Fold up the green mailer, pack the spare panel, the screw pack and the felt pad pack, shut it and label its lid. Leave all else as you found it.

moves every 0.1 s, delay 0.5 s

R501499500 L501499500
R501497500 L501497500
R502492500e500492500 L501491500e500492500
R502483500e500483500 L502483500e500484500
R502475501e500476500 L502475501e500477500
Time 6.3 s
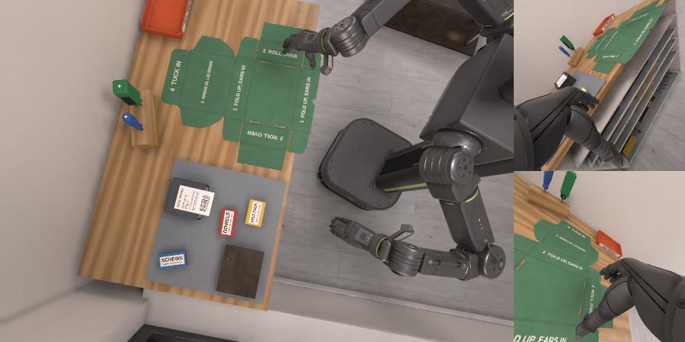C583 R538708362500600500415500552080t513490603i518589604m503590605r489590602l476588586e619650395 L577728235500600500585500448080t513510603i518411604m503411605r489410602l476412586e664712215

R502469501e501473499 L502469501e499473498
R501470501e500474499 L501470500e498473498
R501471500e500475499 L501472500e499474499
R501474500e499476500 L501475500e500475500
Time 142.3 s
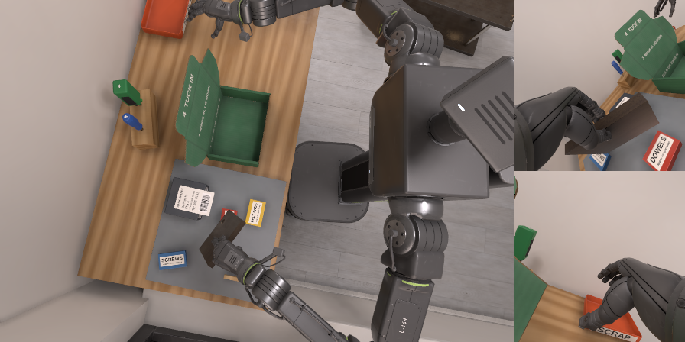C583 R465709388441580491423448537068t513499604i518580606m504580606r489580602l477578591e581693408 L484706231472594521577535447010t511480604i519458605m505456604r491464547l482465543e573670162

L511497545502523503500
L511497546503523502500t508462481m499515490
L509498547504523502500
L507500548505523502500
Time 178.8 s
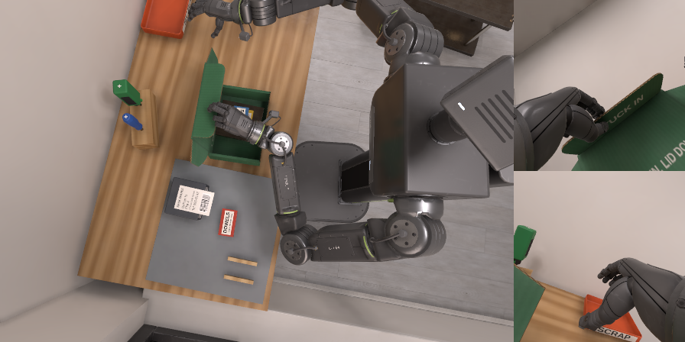C583 R465709388441580490423448537068t513499604i518580606m504580606r489580602l477578591e581693408 L476695317417543535539590484001t513466603i520452605m507453605r492465548l482466543e539715225

L493516500498501494500t499520500i498475496m494479497
L494512500498501494500t500513500i497478496m494482497r500500502
L498507499497500494500t500507500i497485497m495489498r500500502
L514491496l500500501
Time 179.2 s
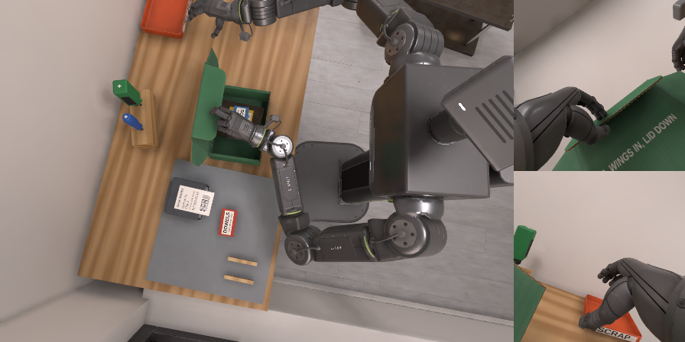C583 R465709388441580490423448537068t513499604i518580606m504580606r489580602l477578591e581693408 L477705317417544535540590483017t513473604i521445606m509442605r492466549l482466544e541717224

L531474491499499497500i499500501m498503501
L538464483500499495500i499505502m500507502e501497487
L535464474501497492500i502511504m501509503e499495483
L528477461503495489500i503511503m500510502e507499476
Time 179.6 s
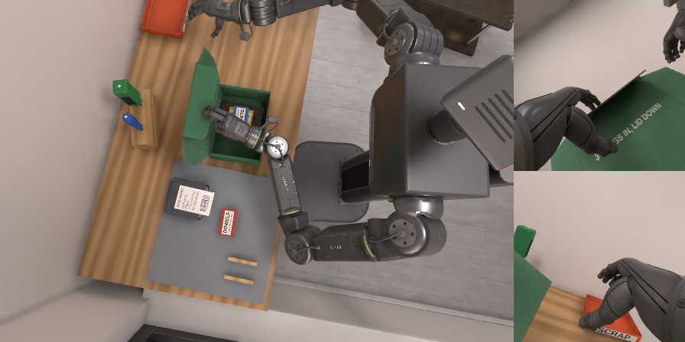C583 R465709388441580490423448537068t513499604i518580606m504580606r489580602l477578591e581693408 L475711317420549534545587481066t512496604i520418603m505417603r492466553l482467549e541717224

L522493449504493487500i503509503m503508502e526510472
L518504441506491485500m503506501e543519472
L514508439506490485500m502505501e550521475
L497509445506491486500i500501500m502502501e535511477
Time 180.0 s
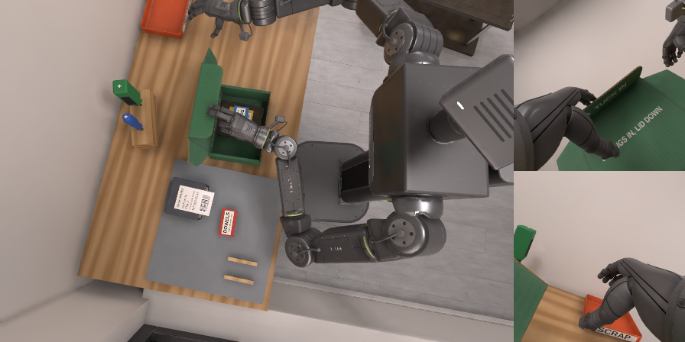C583 R465709388441580490423448537068t513499604i518580606m504580606r489580602l477578591e581693408 L483705315423555533551584479079t512501605i517408602m501410602r492467555l482467550e542717222

L477509454505492488500m501500500e513498480
L457508467504493490500e493490487
R499500498 L445506476503494492500e481487496
R497500493 L440505482503495493500e475486502
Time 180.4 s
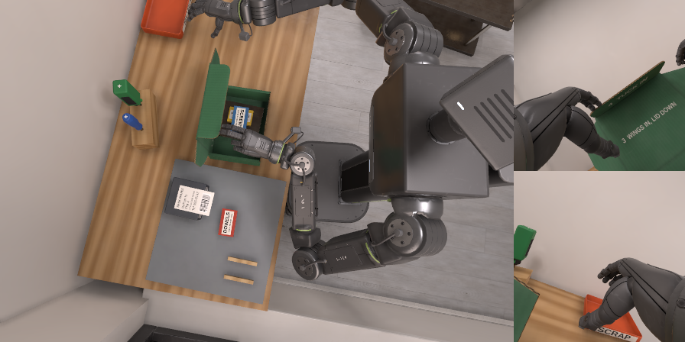C583 R465709388441580490423448537068t513499604i518580606m504580606r489580602l477578591e581693408 L491701299430565530564576487069t512501605i520420605m504419605r492466555l482467550e549719213

R495499487 L439505484503495494500e473486505
R493499482 L439504484503495494500
R492500480500499501500 L440505487503495494500
R492500480 L444505499502496495500
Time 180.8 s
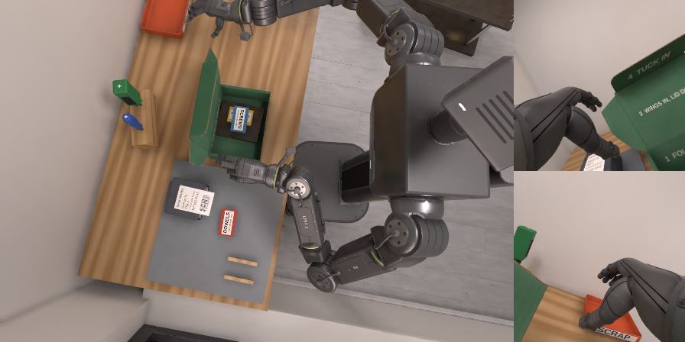C583 R465709388441580490423448537068t513499604i518580606m504580606r489580602l477578591e581693408 L486704282438573529576565498067t512501605i520421606m505421605r492466555l482467550e557720205

R493500482 L451506512502497496500
R496499488500499500500 L468504515
R499500494
R501499497 L497499503500500501500
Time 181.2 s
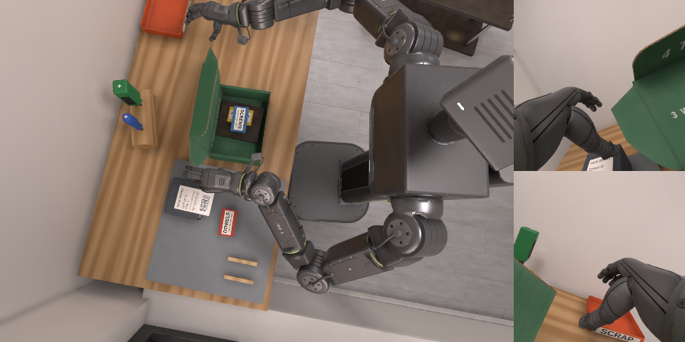C583 R463709385441580490423448537068t513499604i518580606m504580606r489580602l477578591e578695406 L464707276443578528581558505068t512501605i520421605m505421605r492466555l482467550e548715206

hold
hold
hold
hold
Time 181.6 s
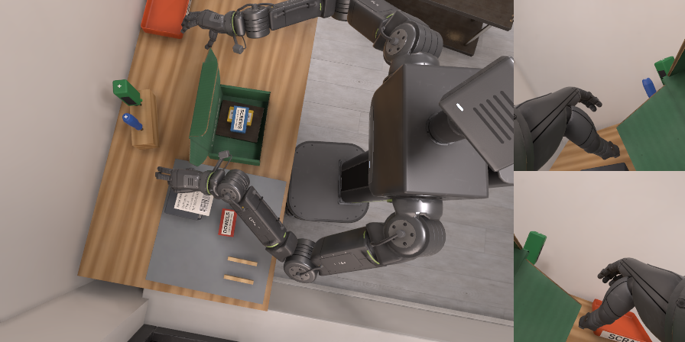C583 R461710379441580490423448536068t513499604i518580606m504580606r489580602l477578591e574699403 L447709277447580528584553510068t512501605i520421605m505421605r492466555l482467550e538712215

R504499494 L506499504
R508498489 L511498507
R512498486 L515498508e502502501
R515497487 L517498506
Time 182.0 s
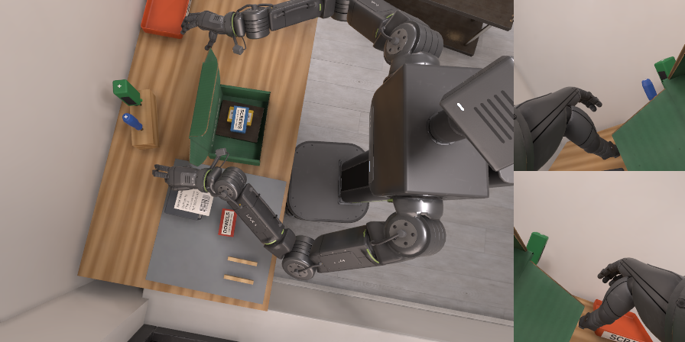C583 R461710378441580490422448535068t513499604i518580606m504580606r489580602l477578591e574699403 L445709279447580528584553510068t512501605i520421605m505421605r492466555l482467550e538711216

R516497489 L518497503
R517497490e508497504 L519497502t503501500
R518497489t504499500 L521497504t505502500
R518496487500499501500t507499501 L521496506500501501500t507502500
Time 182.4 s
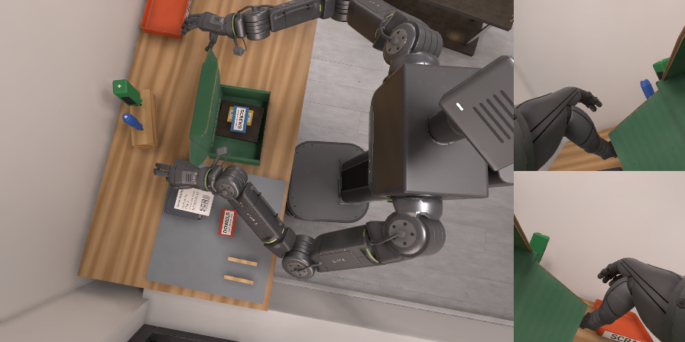C583 R461710376441580489422448536068t513499604i518580606m504580606r489580602l477578591e574699403 L446709280446580528584553510068t512501605i520421605m505421605r492466555l482467550e538712217

R514493482502495504500t510498501 L519493512500505504500t509503500
R509490477503489508500t513497501 L516490518500511509500t512503500
R507489475504486511500t515497500 L514490520499514512500t513502501
R507491476505484512500t512498500 L514491518499516513500t510501500
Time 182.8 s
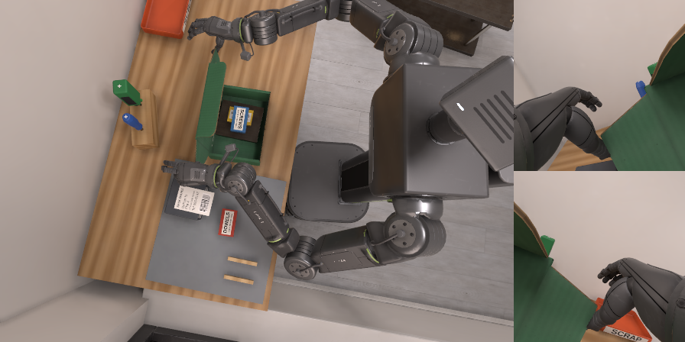C583 R466709373441580490422448535067t507500604i518580606m504580606r489580602l477578591e577699403 L452709282446580527584553510066t508499604i520421605m505421605r492466555l482467550e540713216

R507491478505484513500t509499500 L514492516499516513500t507501500
R507492481505484513500t506501500 L513492514499516513500t505500500
R506492483505484512500 L511492513499516513500t503499500
R505493484505484512500t503502500 L509493512500516513500
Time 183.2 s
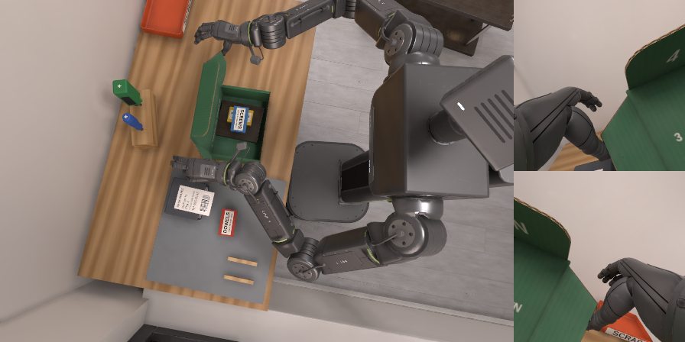C583 R471707369439579489423445531067t506500604i518580606m504580606r489580602l477578591e581698405 L458707284445578529583556506067t507501604i520421605m505421605r492466555l482467550e542714214

R504494485505484512500t502502500 L508494512500516513500t502498501
R503495487504486511500t501503501 L506495510500515511500t502497501
R501496490503490507500t501504501 L504496508500510508500
R500498492t501505501 L502498506t502495501
